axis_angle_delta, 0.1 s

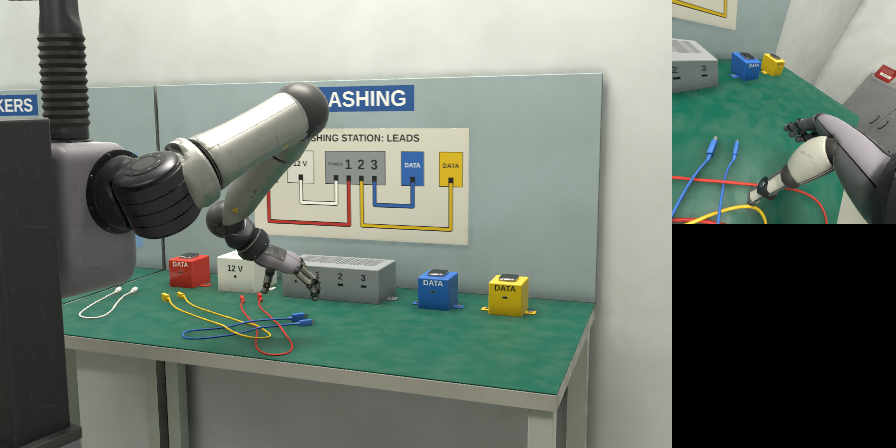R 499 -62 92, 40 19 -90, 44 -90 1, 81, tips 13 -10 103, 18 89 104, 3 90 105, -10 90 102. Base. Camera -716 -985 452, 82 55 -15, 55 -83 -2

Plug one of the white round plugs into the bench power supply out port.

position: 0.0 0.1 0.0; rotation: -0.99 0.13 -0.02 0.1; thumb: 0.0 0.0 0.0; index: 0.0 0.0 0.0; middle: 0.0 0.0 0.0; ring: 0.0 0.0 0.0
base: 0.3 1.9 0.5
